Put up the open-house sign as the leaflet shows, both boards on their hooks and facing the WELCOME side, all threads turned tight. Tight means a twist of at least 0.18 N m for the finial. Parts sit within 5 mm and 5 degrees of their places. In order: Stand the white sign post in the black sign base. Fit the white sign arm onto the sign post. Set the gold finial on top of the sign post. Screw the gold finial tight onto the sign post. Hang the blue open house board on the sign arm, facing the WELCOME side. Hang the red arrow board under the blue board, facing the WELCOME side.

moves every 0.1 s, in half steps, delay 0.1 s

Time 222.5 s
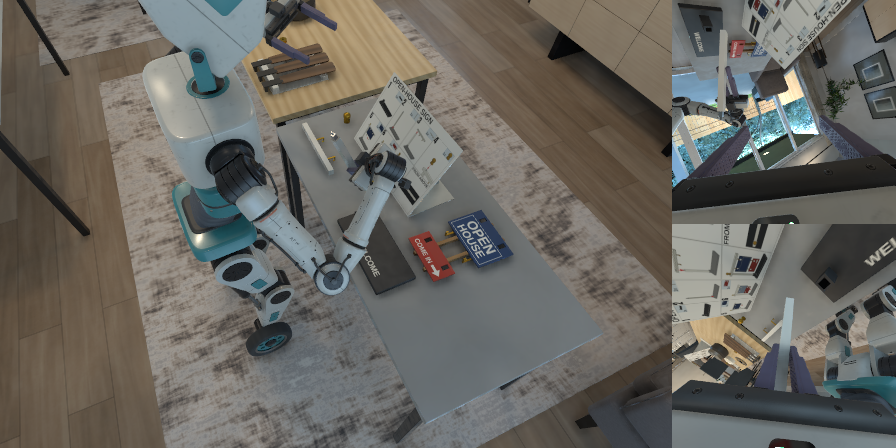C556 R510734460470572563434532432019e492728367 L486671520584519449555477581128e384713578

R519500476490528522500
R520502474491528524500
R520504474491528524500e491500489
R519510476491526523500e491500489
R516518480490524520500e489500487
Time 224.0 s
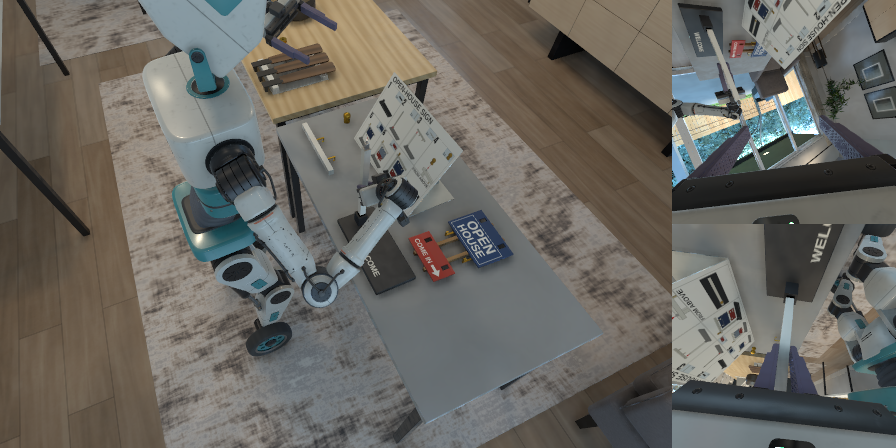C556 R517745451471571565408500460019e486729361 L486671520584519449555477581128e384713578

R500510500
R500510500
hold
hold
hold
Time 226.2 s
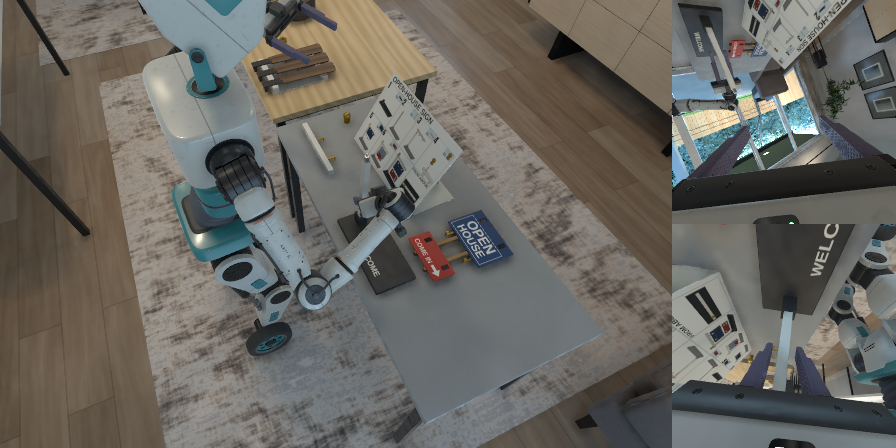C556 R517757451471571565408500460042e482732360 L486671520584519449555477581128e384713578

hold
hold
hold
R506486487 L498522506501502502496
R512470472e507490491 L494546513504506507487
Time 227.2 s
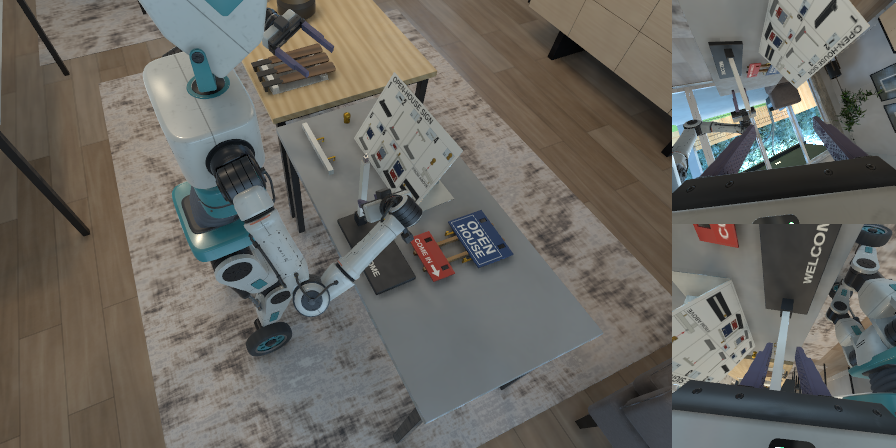C556 R519744435477572566407504463042e476725349 L483694527574533442566479572097e374721572

R464462415500516485500e408502457 L485610531510514517491
R462462414501514484500e403496460 L485610531512514518500
R461462412502514484500e400488463 L484610533512514518490
R463462412502514486500e397480467 L484610533512514518500
R462462414500514485500e398478477 L482610532511514520490
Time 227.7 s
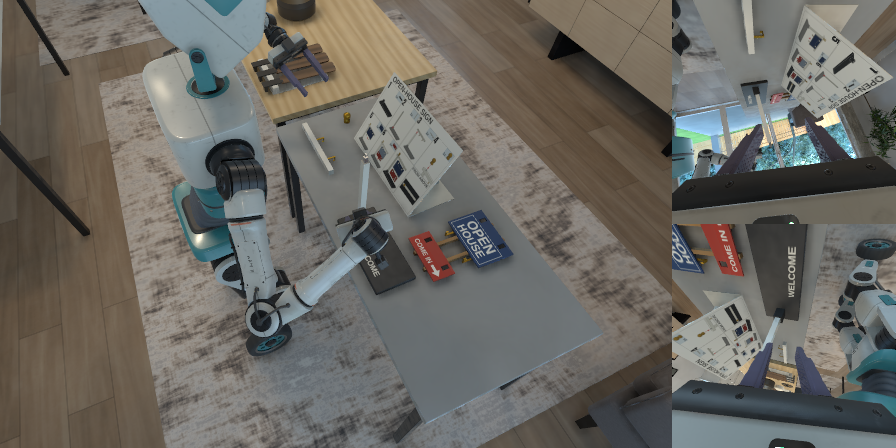C556 R509733411498572569405519478042e449723339 L479725536560549436578485561076e371723570

R465464419500514485500e409486491 L484608533511514520500
R470470429501512488500e422488496 L484608533512514518491
R478476446503508490500e445494503 L484608533510514517500
R484484462502506494500 L484608533510514517490
R493492481 L487608532512512516500
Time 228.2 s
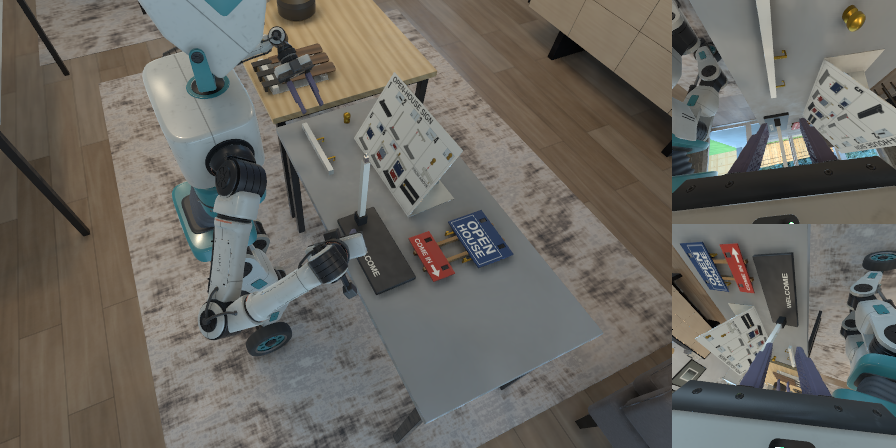C556 R501724392516571569406532489042e430721338 L474758546539564434588495547047e376725570

L490604522510512515500
R501502498 L501592496507508512500
L512576474505504505500
L513554468
L512534474e509520482
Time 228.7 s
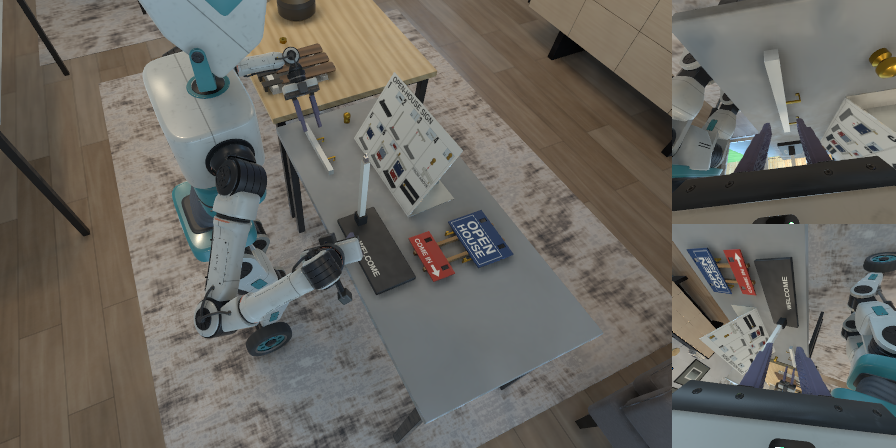C556 R500724391516571569406531489042e430721338 L474779545529570435592500540047e383730566

L508516486502498501500e506514487
hold
hold
L500500500
hold
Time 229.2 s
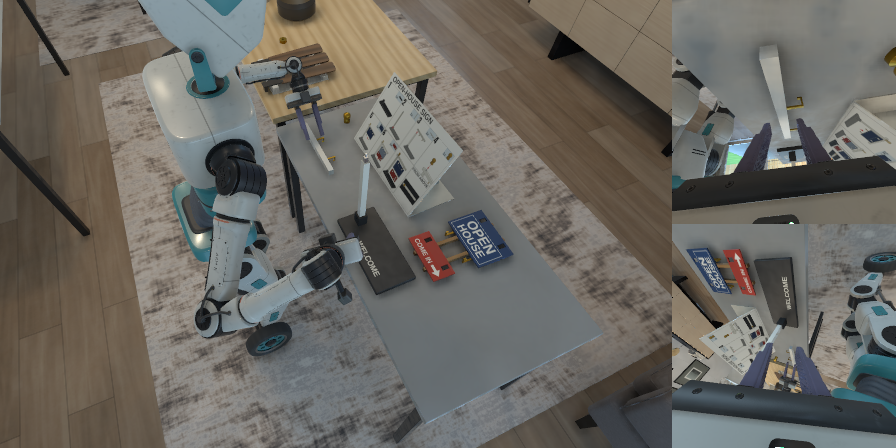C556 R500724391516571569406531489042e430721338 L475783542529571436591500541047e384732564

hold
L506512487
L509524476
L511532470500502500500
L513534468
L514530473
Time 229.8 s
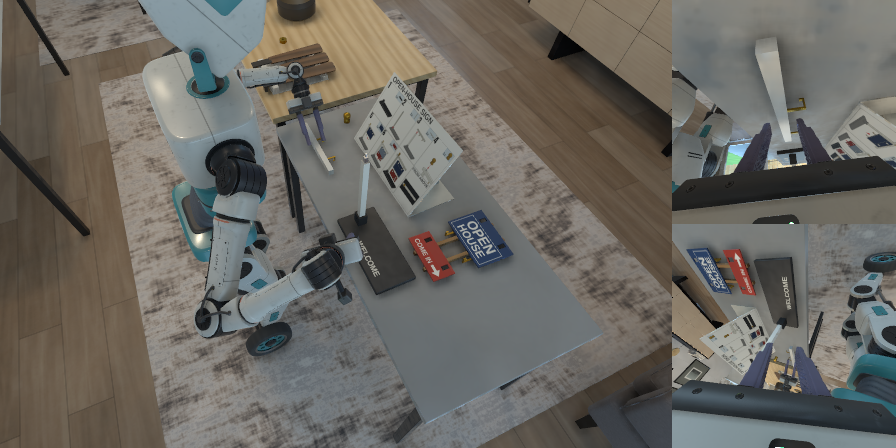C556 R500724391516571569406531489042e430721338 L477788537528571435592500540047e386735561

L510522480
L505512489
hold
hold
L500500500500500500460
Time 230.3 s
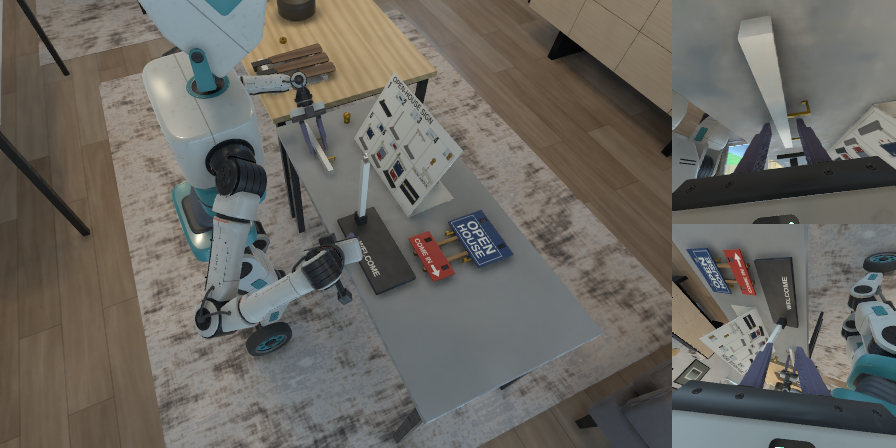C556 R500724391516571569406531489042e430721338 L479792533528571435592500540047e387737560

L500500500500500500460
L500498500500500500460
hold
L500500500500500500471
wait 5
L500482500
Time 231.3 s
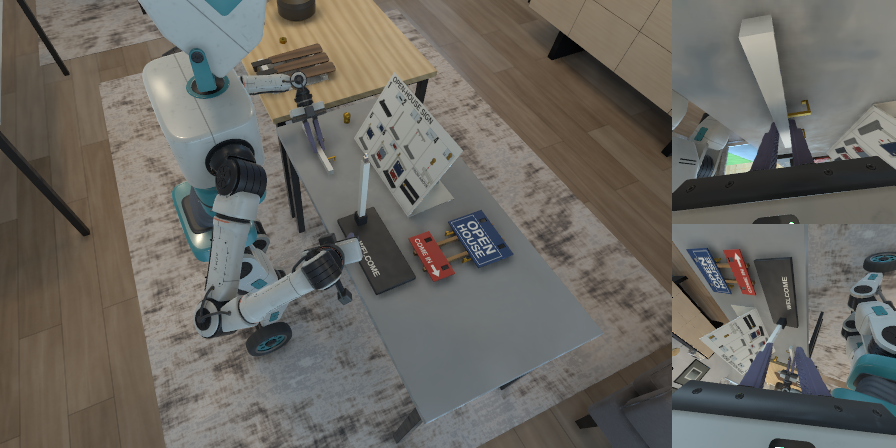C556 R500724391516571569406531489042e430721338 L479792533528571435592500540019e387737560

L500460500
L496436501499498502500
L490422499495496505500
L479416494488494511500
L465418490480492519500
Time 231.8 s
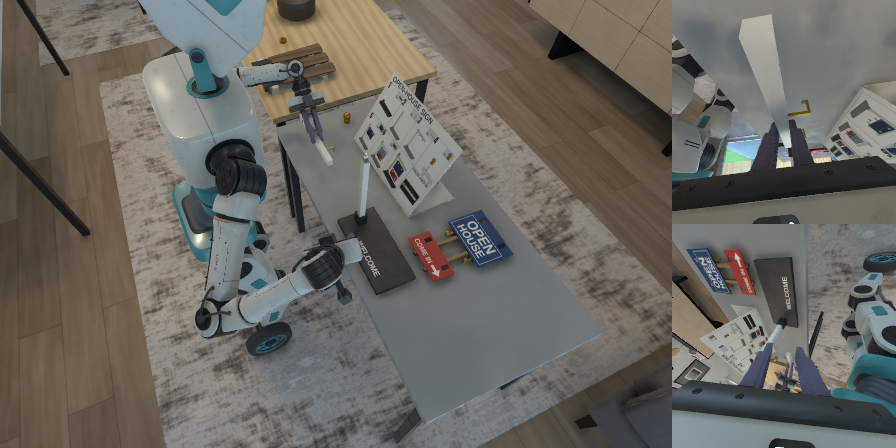C556 R500724391516571569406531489042e430721338 L477775532527570434590506543019e384732565

L458424488477490523500e482484513
L452430486476490524500e476486510
L452430486476490524500
L453430489474490524500
L453430489474490524500
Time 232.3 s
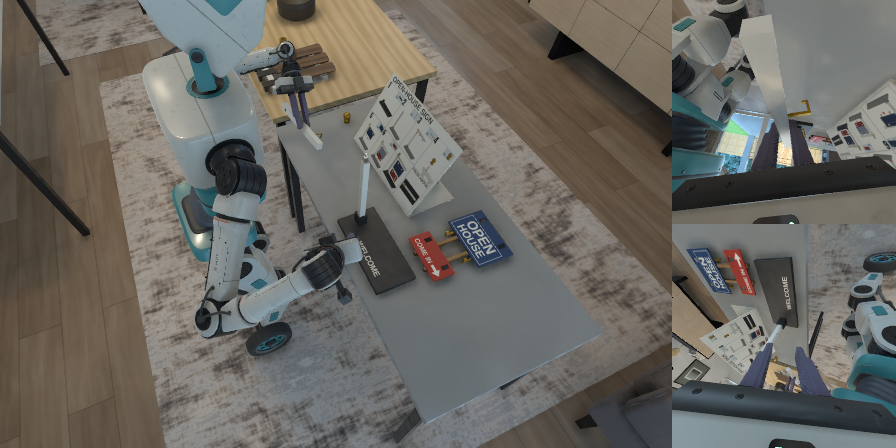C556 R500724391516571569406531489042e430721338 L464755529521559422581535548019e377726569

L454430487476490524500
L456430487476490524500
L456430487477490523500
L459436490477490521500
L465444492480492519500
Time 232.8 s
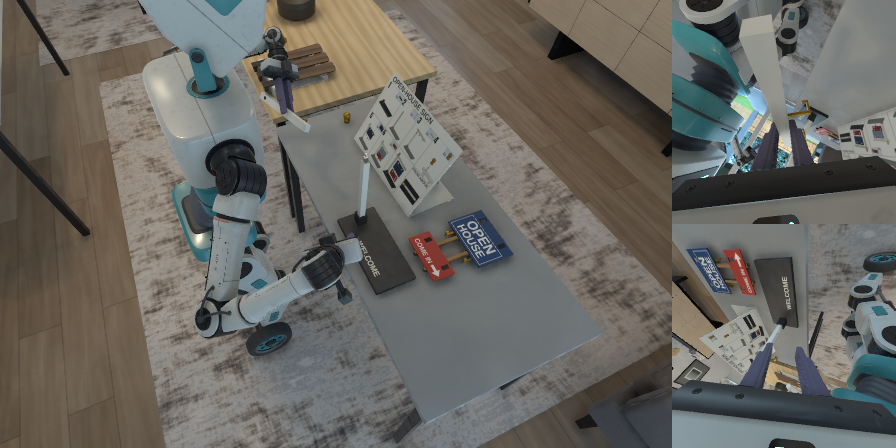C556 R500724391516571569406531489042e430721338 L452736526518545413565561545019e367719571

L473458492485494515500
L481472495491496510500
L490486497495498505500
hold
hold
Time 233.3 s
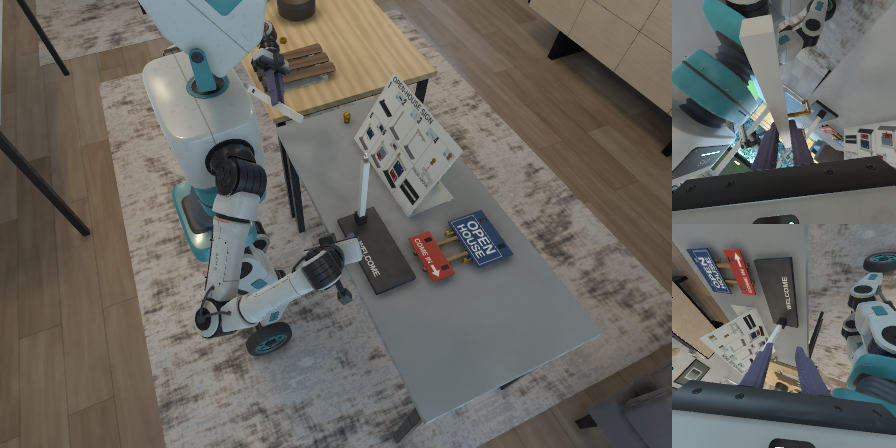C556 R500724391516571569406531489042e430721338 L448729525517540410558570542019e363716572

hold
B500500494
B500500482
B500500470
B500500458
R499500498 B500500448
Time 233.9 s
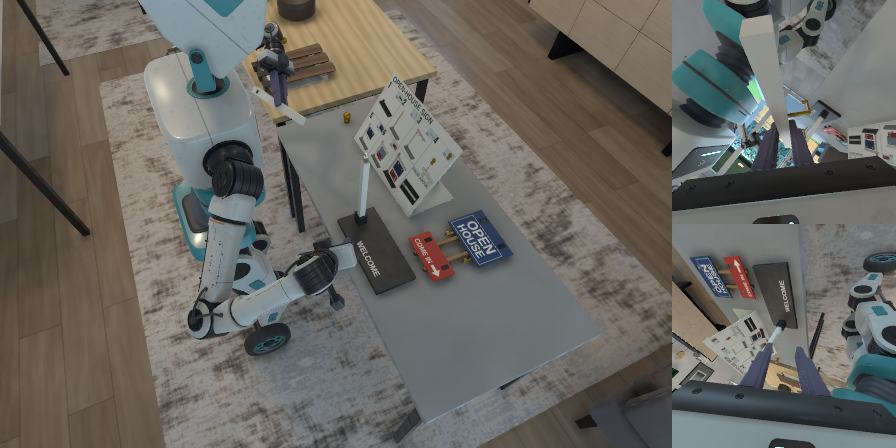C556 R495724384521571567405531497042e421721337 L454729521510540409562570537019e374716575

B500500440
L502498499 B500500433
B500500428
B500500425
B500500424
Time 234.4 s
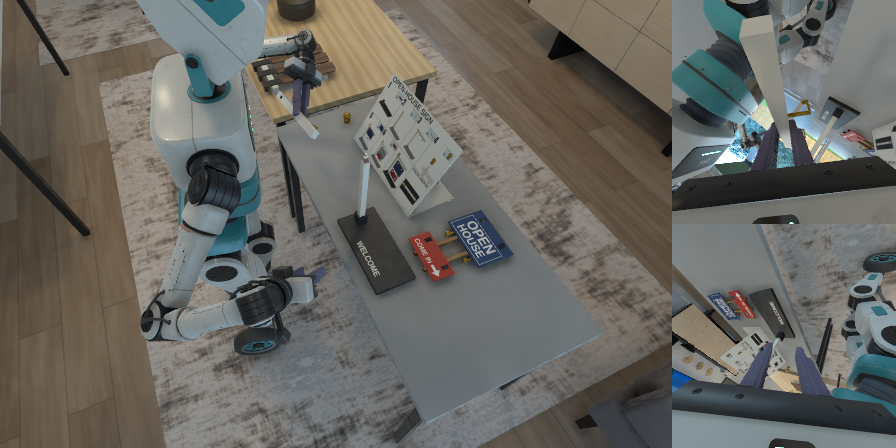C556 R477724364536571561407531519042e391721337 L469729508488540409568570522019e408716579

B500500425
B500500429
B500500434
B500500442
B500500451
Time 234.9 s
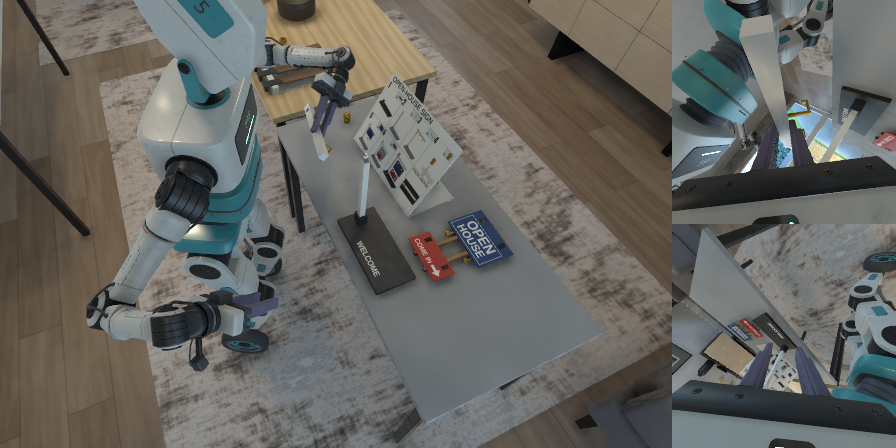C556 R452724348551571549416531543042e362722344 L483729488464540415572570502019e441716573

L499500502 B500500461
B500500472
R502500501 B500500485
L499500502
R501500502
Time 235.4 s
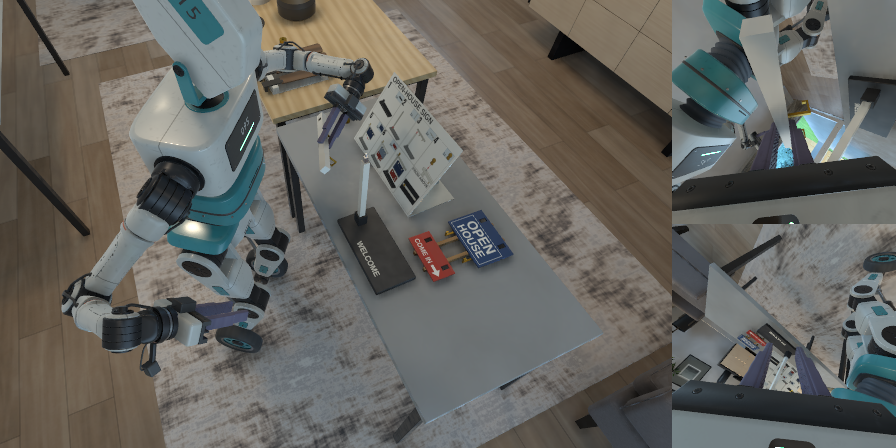C556 R440724343556571543421531553042e353721348 L486729479455540420572570495019e452716570

hold
R500500500
hold
hold
hold
L506482493499498504500
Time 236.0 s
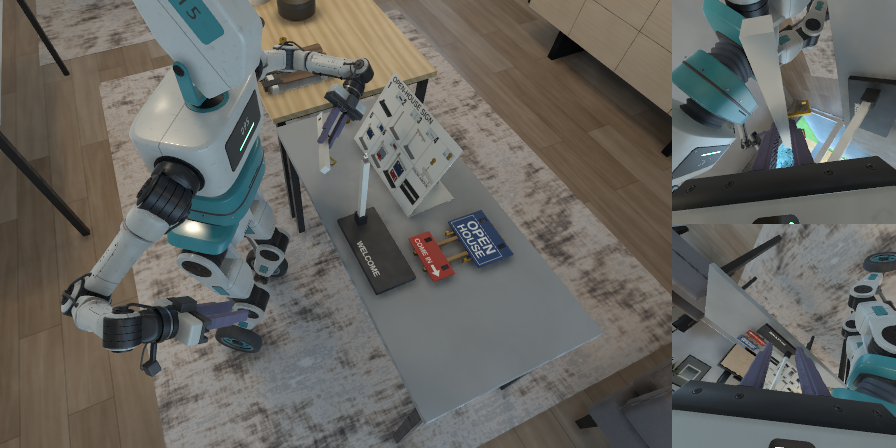C556 R441724343556571543421531552042e353721348 L486729480456539420571570495019e452716570

L511458482500498506500
L518434472499496510500
L525416463498494514500
L530404459498494516500
L530402459498494516500
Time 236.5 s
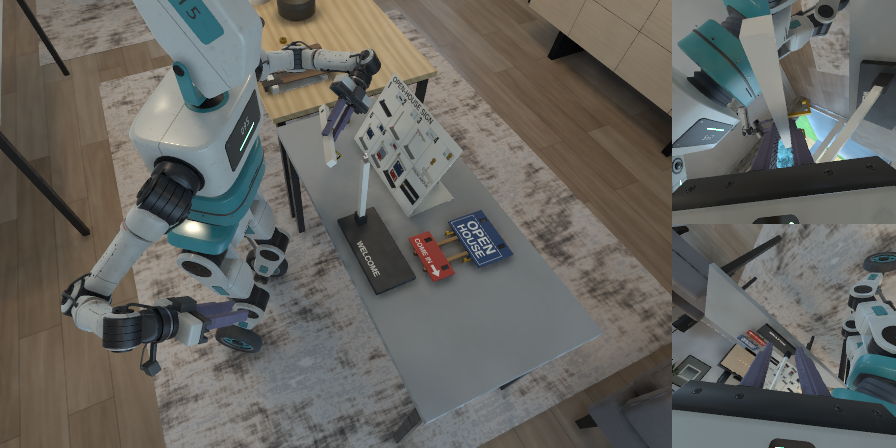C556 R441724343556571543421531552042e353721348 L492711472454535418564577497019e464714566

L531402457498494516500
L531402457497492518500
L535406450498492520500
L541414443498492522500
L550426433497490526500
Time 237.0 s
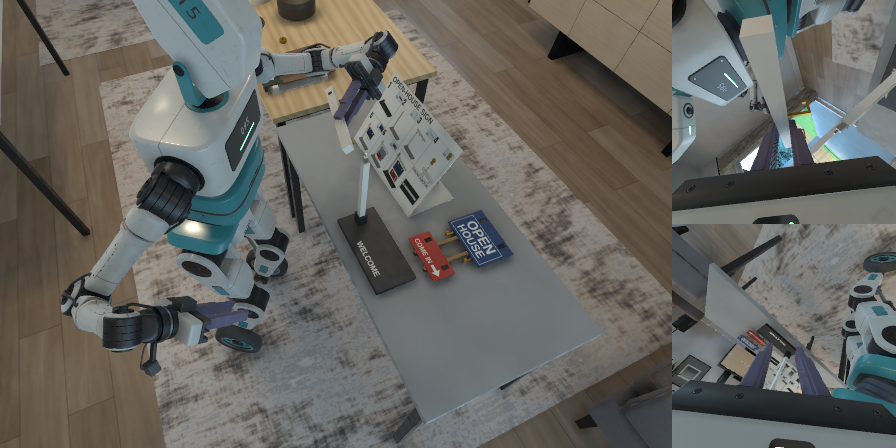C556 R441724343556571543421531552042e353721348 L501685459454526415549587500019e483709553

L555440424496488528500
L560462419496486530500
L563486416497486532500
L562520420497486532500
L560550428496488528500
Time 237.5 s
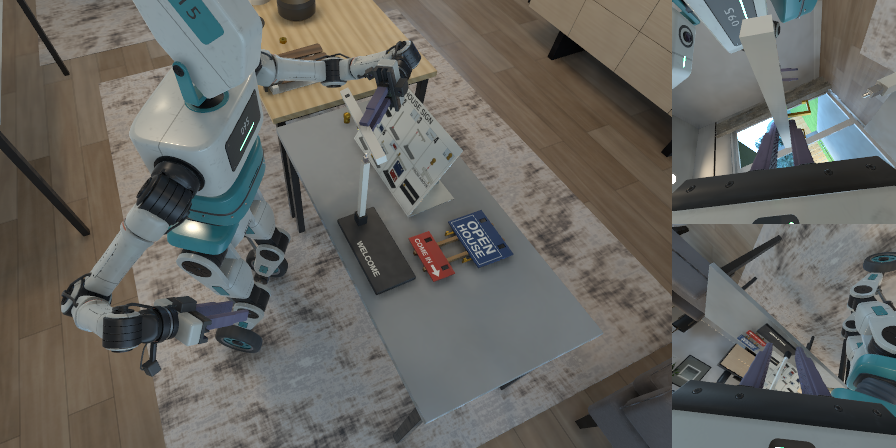C556 R441724343556571543421531552042e353721348 L517678437458511410522598501019e494709537

L556568435497488526500
L550576441497488524500
L541578451498490520500
L531574463500492515500
L518560480
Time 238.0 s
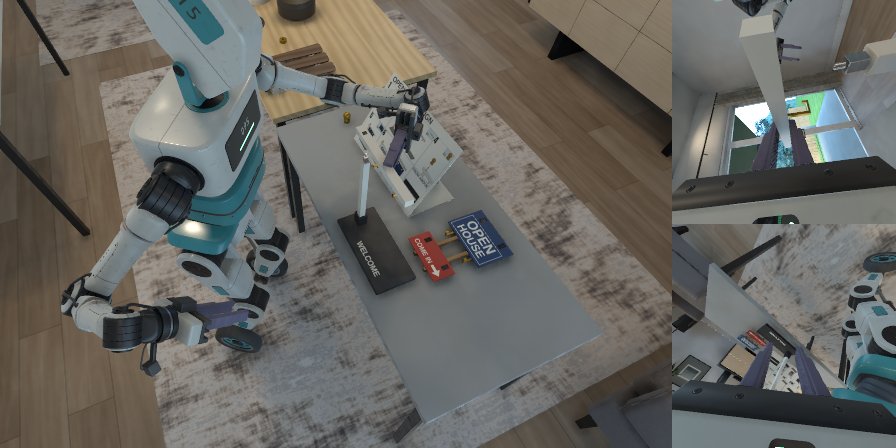C556 R441724343556571543421531552042e353721348 L529697422464500407501600500019e494718525

L505544495499498502500
L500524500
hold
L500498500502500501500
hold
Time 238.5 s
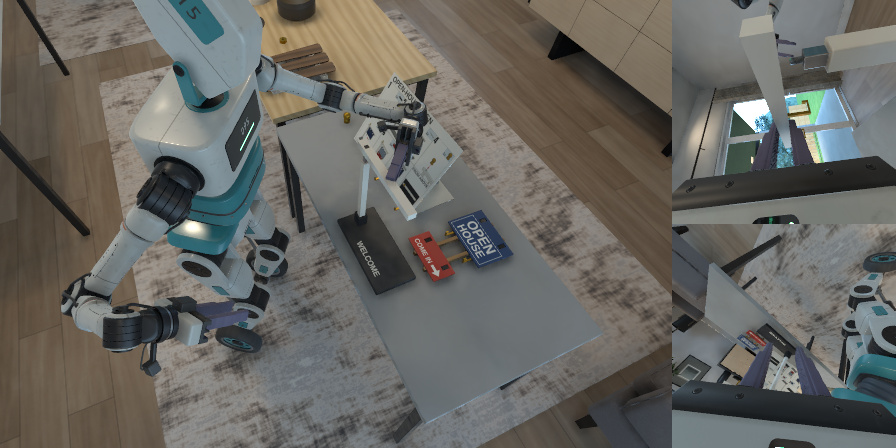C556 R441724343556571543421531552042e353721348 L530703421465500406500600500019e493720525

hold
hold
L499508502
L499516502498500499500
L499518502
L500514500
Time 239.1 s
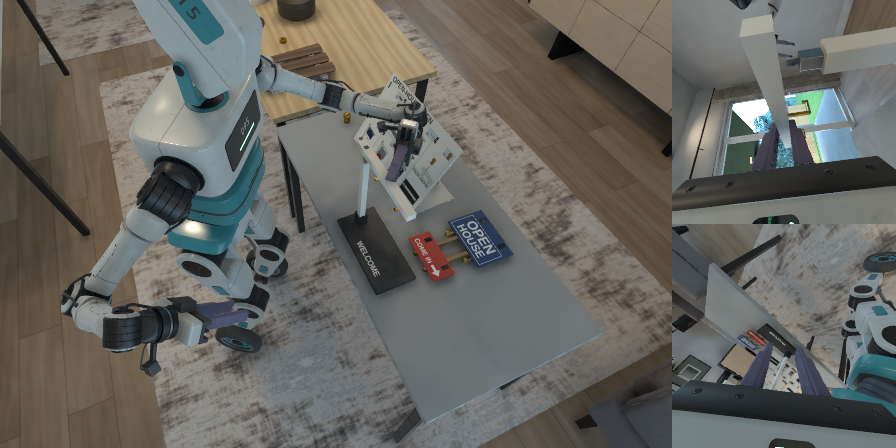C556 R441724343556571543421531552042e353721348 L530705421465500406500600500019e492721525

L500514500
L500514500
L500514500
L500512500
L500508500
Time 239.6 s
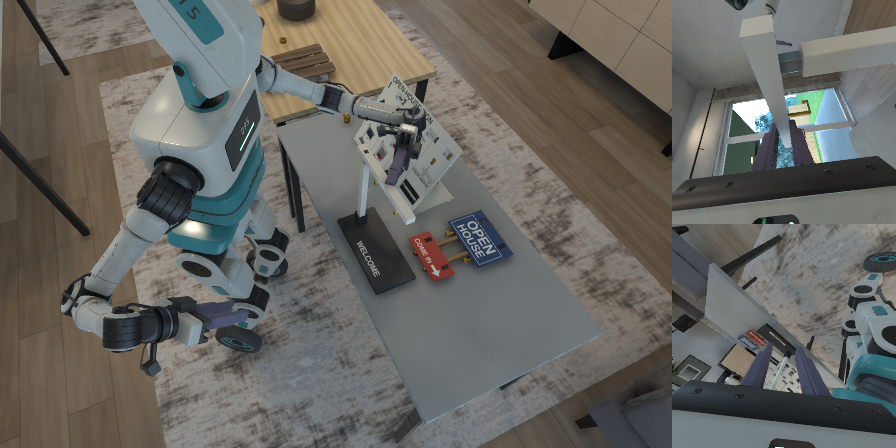C556 R441724343556571543421531552042e353721348 L530709421465500406500600500019e491722524

hold
hold
hold
L500506500
L500512500
L500516500
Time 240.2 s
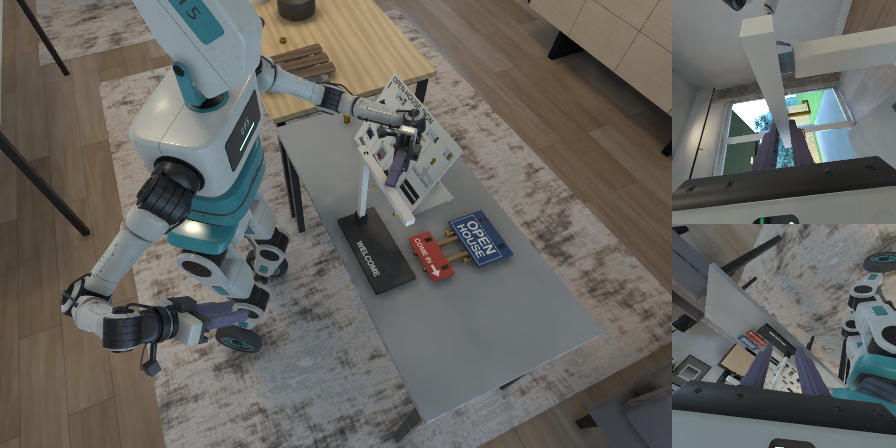C556 R441724343556571543421531552042e353721348 L530711421465500406500600500019e491723524

L500514500
L500508500
hold
hold
L500500500500500500531
hold
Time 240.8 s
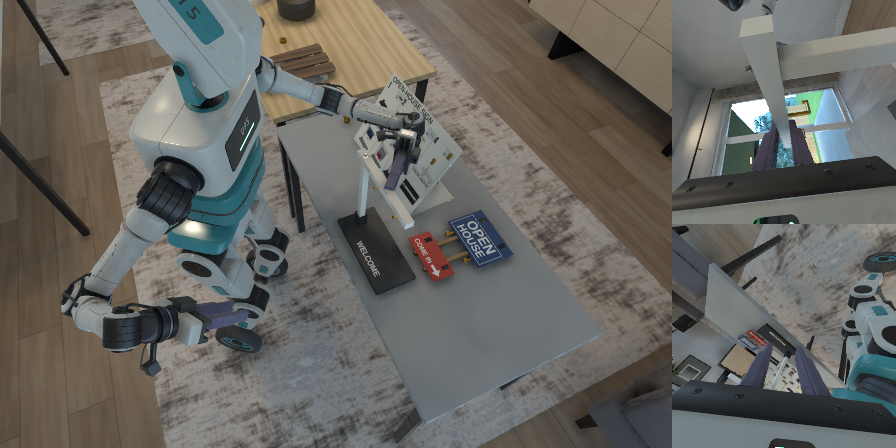C556 R441724343556571543421531552042e353721348 L530713421465500406500600500019e491723524

hold
hold
hold
hold
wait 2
L507500519
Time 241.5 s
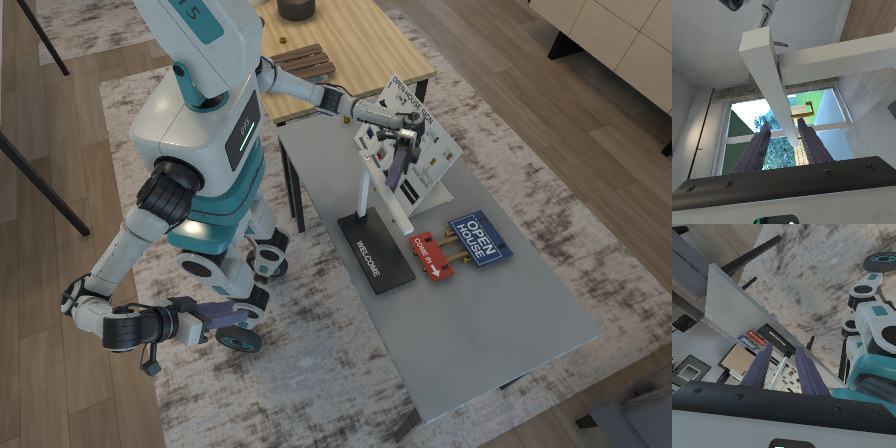C556 R441724343556571543421531552042e353721348 L530713421465500406500600500050e490723524

L514498539501500498500
L512488562504504493500
L501478571506506487500
L486462571510510480500
L471452566515514475500
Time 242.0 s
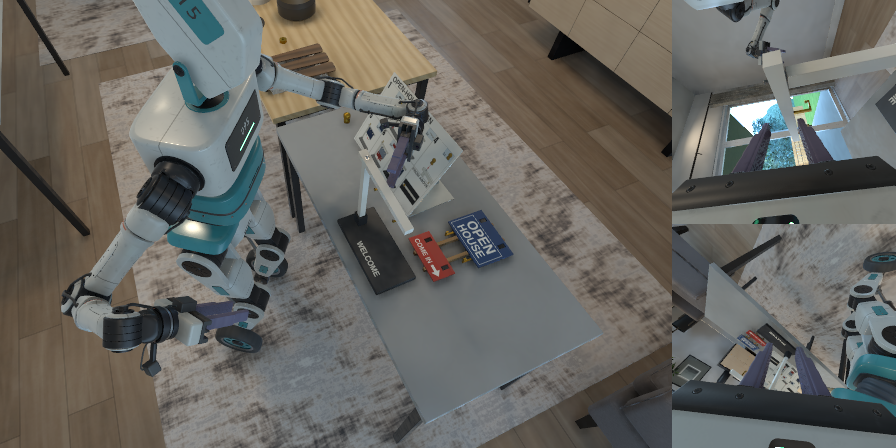C556 R441724343556571543421531552042e353721348 L532710435463506407507600503050e491718533

L463460564518514472500e503462540
L461478564518516472500e497468539
L462492566518516472500
L462500566518518474500
L462504568520518474500
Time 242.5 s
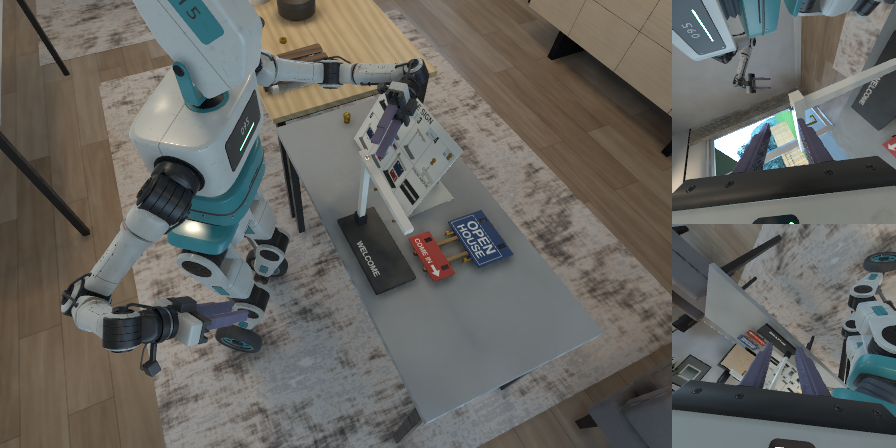C556 R441724343556571543421531552042e353721348 L522702454456532416534592517050e490708544

L463510571522516475500
L463518573523516477500
L463532573524518480500
L464546567522516481500
L468552560519514483500e469478543
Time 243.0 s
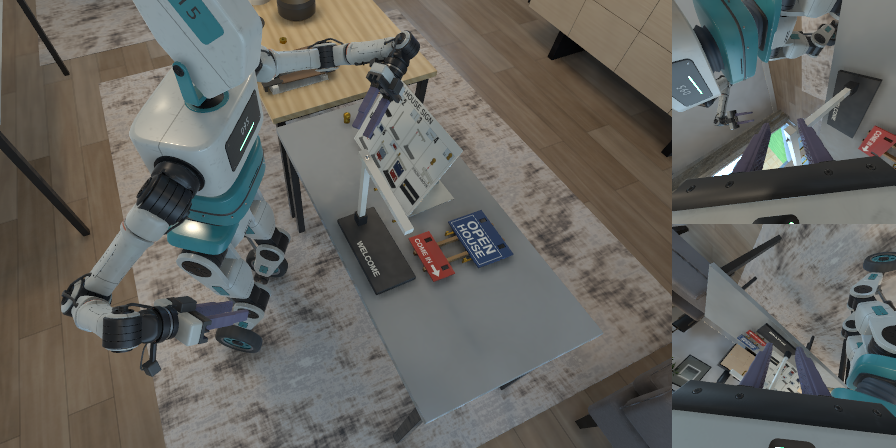C556 R441724343556571543421531552042e353721348 L512708473454558433557577528050e485702555

L476546547516512488500e476478535
L485532531510508493500
L492518514507504496500
L498504506
hold
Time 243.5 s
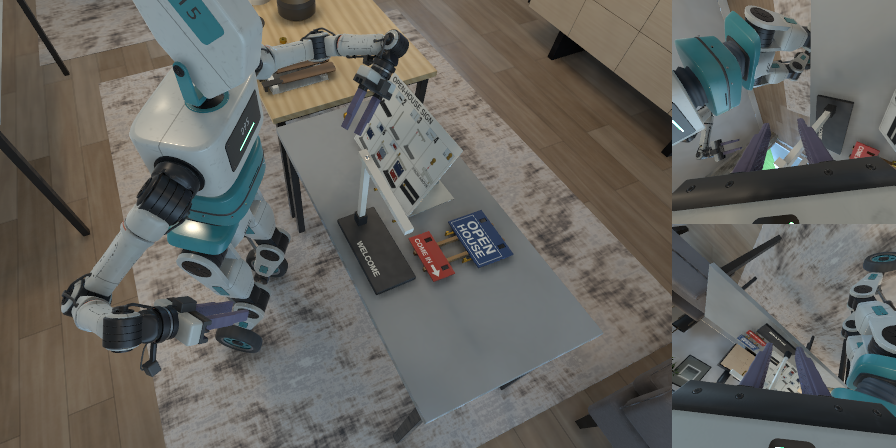C556 R441724343556571543421531552042e353721348 L507717482455569444566568531050e481699561

hold
B500500501
B500500510
B500500525
R502500501 B500500542
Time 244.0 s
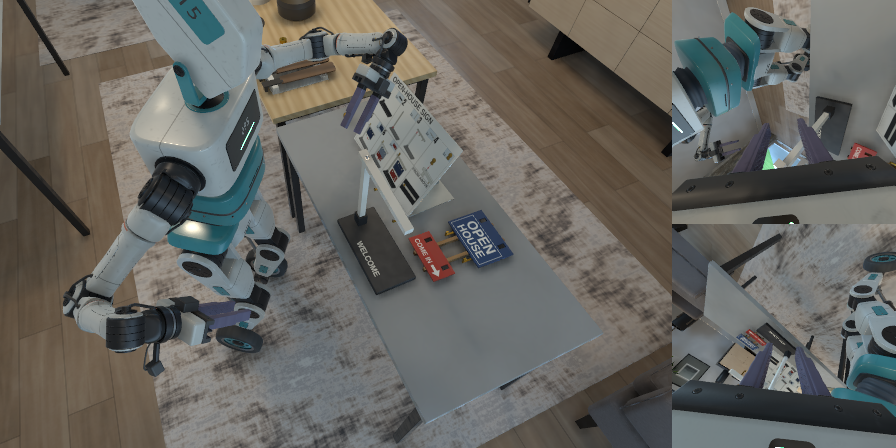C556 R446724345554571546418531548042e356721346 L505717487458569441564569535050e477699563

L499502502 B500500555
L499500502 B500500562
L499500502 B500500565
R499500502 B500500562
B500500553
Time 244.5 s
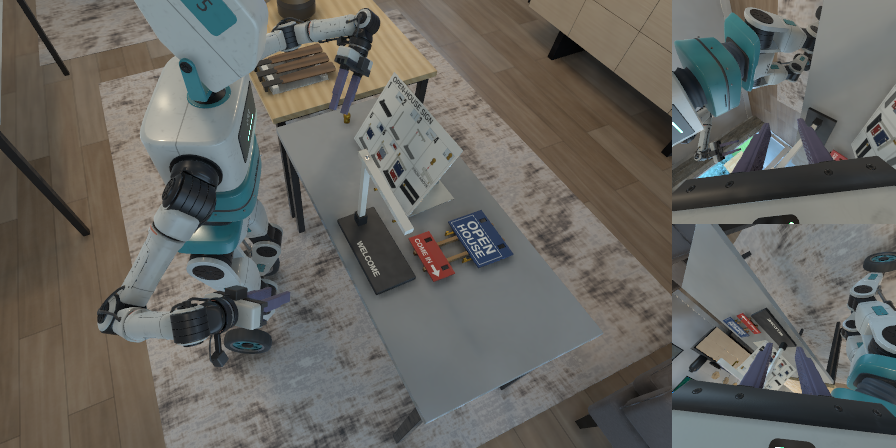C556 R467724357543571556410531530042e381721338 L495717508471569434555569548050e449699577

R500500500 B500500540
L501500498 B500500524
R499500498
L501500496
hold
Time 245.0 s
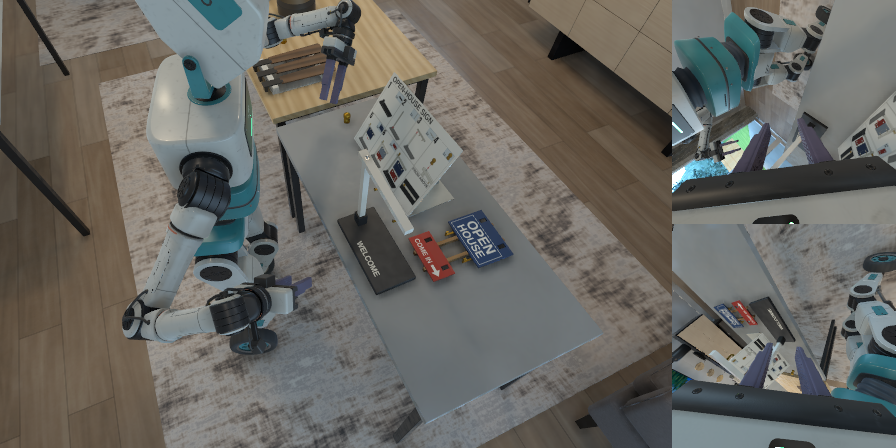C556 R474724362538571559408531522042e390721336 L490717515477569431551569552050e438699580

L500500500
hold
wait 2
L504512516505504497500
L509528536512506493500e499490504
L515544558518510488500e493478509
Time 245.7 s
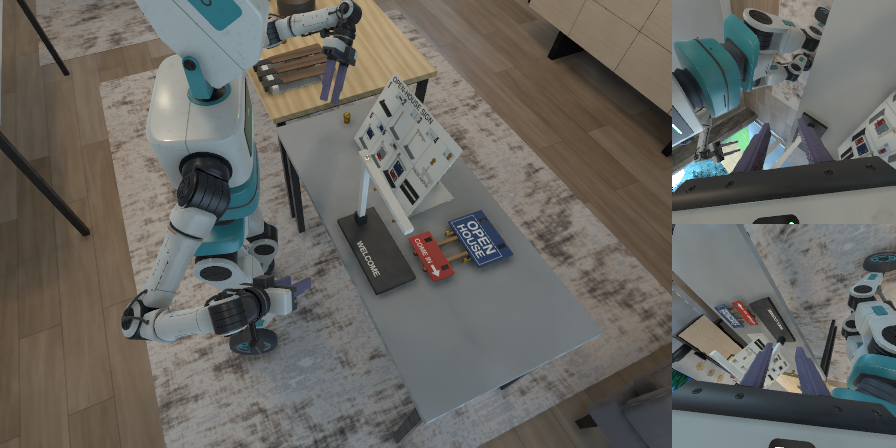C556 R474724362538571559408531522042e390722336 L490719517476571434553566552050e439698580

L518556576523514486503e493476509
L519562587528516483500e493478509
L520566589530518482500e491480508
L522564590530518482500
L524564590528516483503
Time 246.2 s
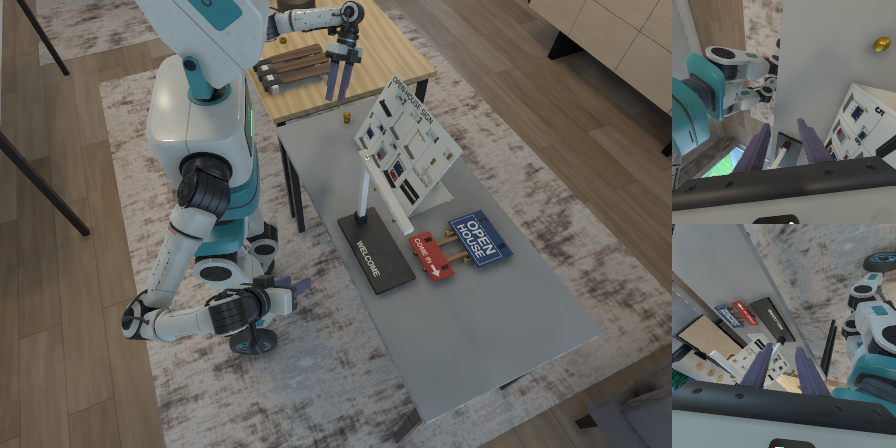C556 R474724362538571559408531522042e390721336 L495735539480588456569544557054e437693582

L524566590528516483500
L524564590530516482500
L524562590530518482500
L524562590528518481500
L523566586528516483503
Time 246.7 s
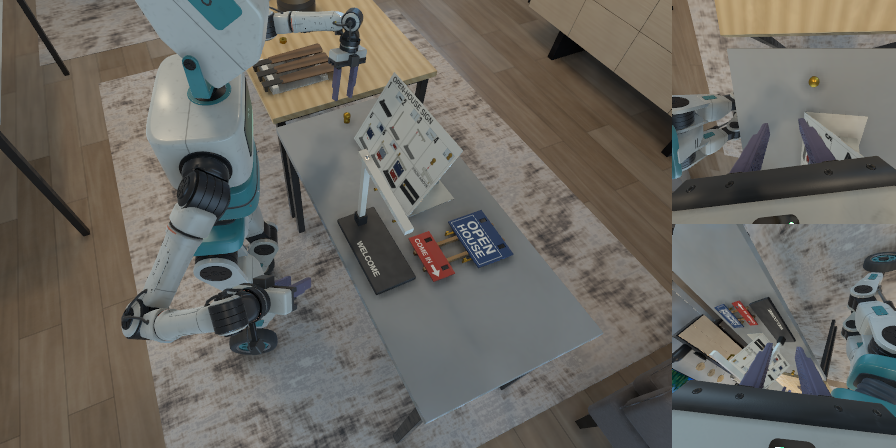C556 R474724362538571559408531522042e390721337 L502752564491598483584517552054e433694583

L522568577525514484500
L514574552518508488500
L507576527510504495500
L504562509
L502544501
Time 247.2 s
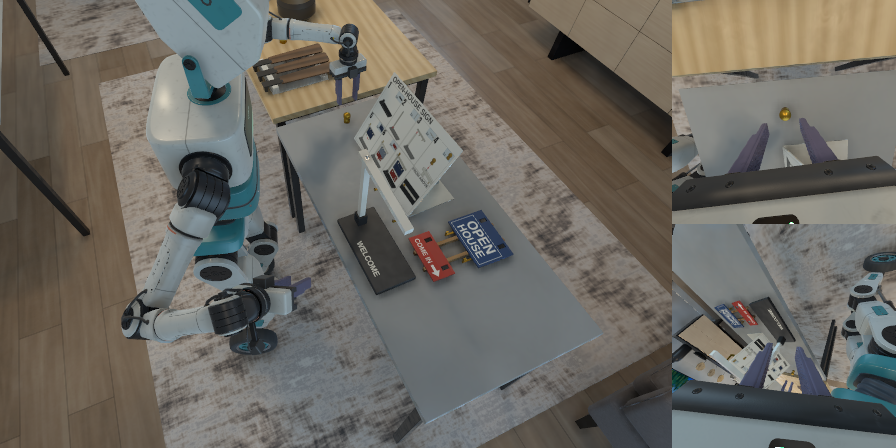C556 R474724362538571559408531522042e390721337 L506772578499600500589501546057e432698583

L501522498501500498500
hold
L500500500
hold
hold
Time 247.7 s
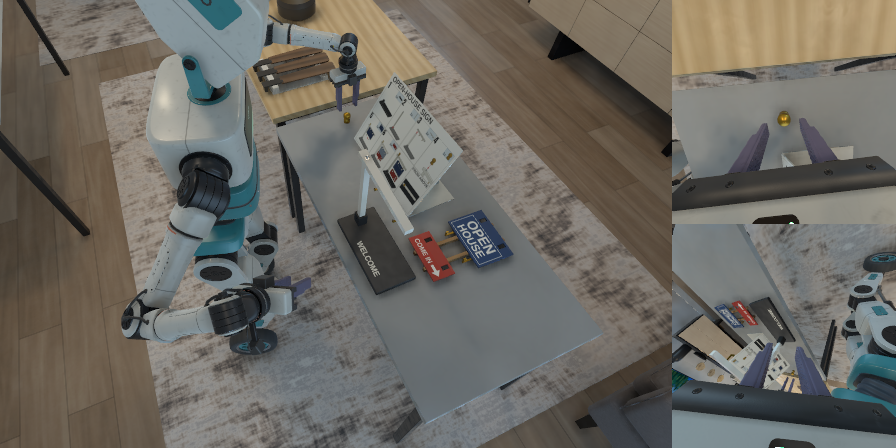C556 R474724362538571559408531522042e390721336 L506776578500600500589500546057e432699582

hold
L500518500
L502536501
L501548498
L500548500
L500542500
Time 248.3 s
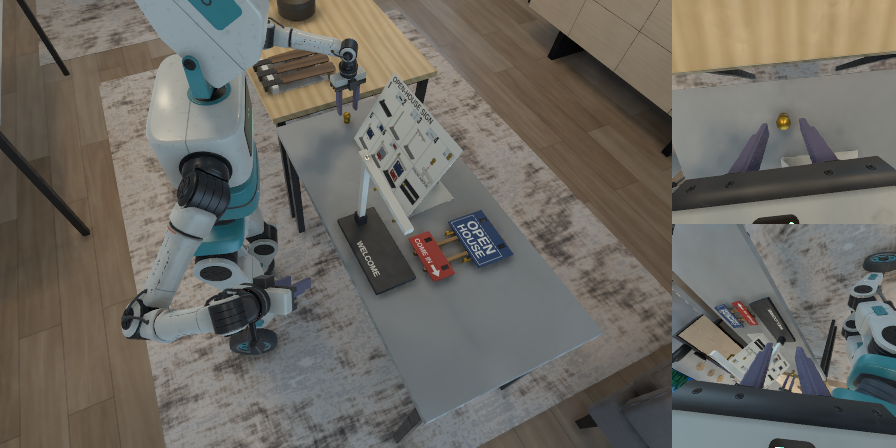C556 R474724362538571559408531522042e390721336 L506784578500600500589500546057e433702581

L500532500
L500518500
L500506500
hold
L500500500500500500460
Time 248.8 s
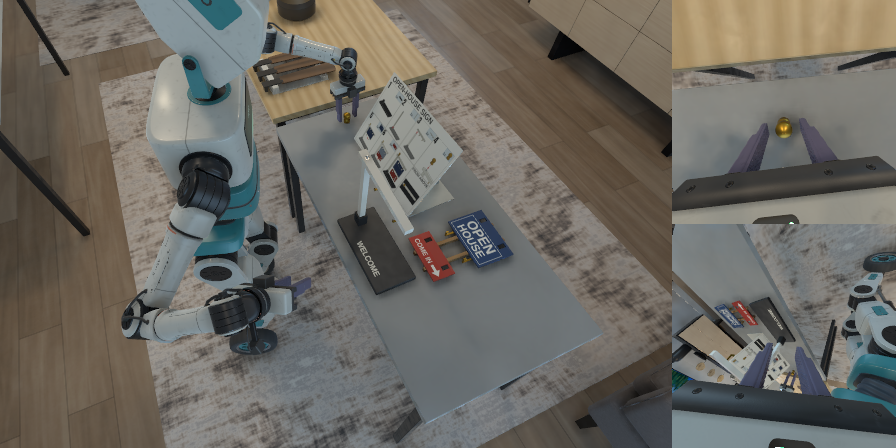C556 R474724362538571559408531522042e390721336 L506790578500600500589500546057e433704580

L500500500500500500460
L500500500500500500460
hold
hold
L500500500500500500460
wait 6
L500478500
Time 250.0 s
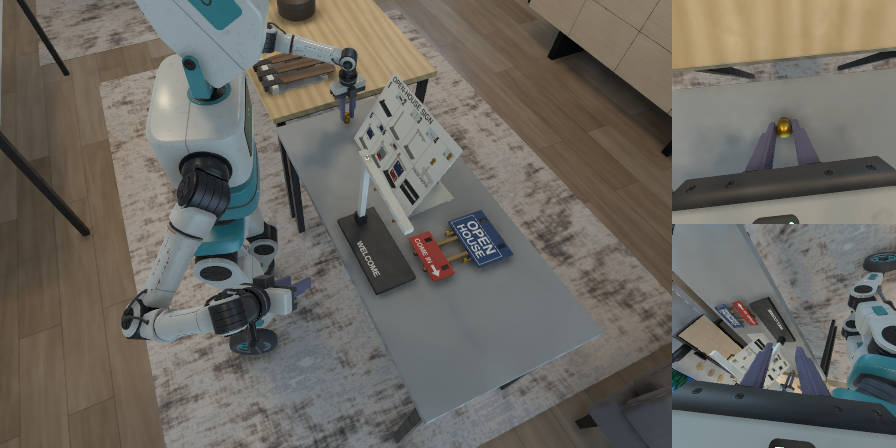C556 R474724362538571559408531522042e390721336 L506790578500600500589500546029e433704580

L501456498
L500434492500498500500
L502420480500494500500
L504422455500486500500
L505430431500478500500
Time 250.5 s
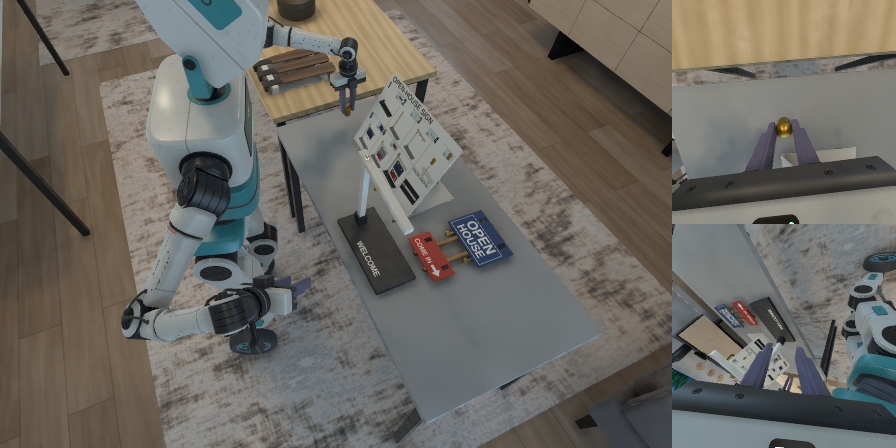C556 R474724362538571559408531522042e390721336 L506775575501600500587499549029e432698582

L507438417500474500500
L509442411499472502500
L509442409499470502500
L507442409500470500500
L507444409500472500500
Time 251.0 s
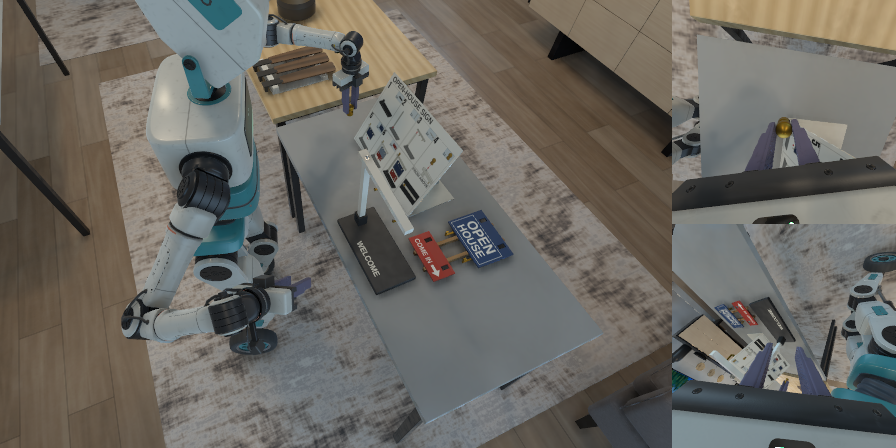C556 R474724362538571559408531522042e390721336 L509758552500600501572499570029e441698579

L507444409498472499500e553492476
L509442409498470499500e557476475
L509442409500470500500e559456475
L507444409500472500500e560444471
L507442409499472502500e557436468
